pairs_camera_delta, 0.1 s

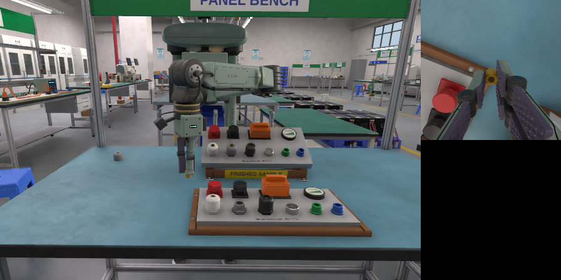R -60 74 706, -1 97 26, -40 -24 88, 13. Base. Camera 336, 1 -97 -26

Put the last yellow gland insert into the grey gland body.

position x=+31 y=-13 z=-37 rotation rx=+0.0 ry=+0.0 rz=-0.1 grip=-13 | base forward=+0 left=+0 turn_left=+0.0
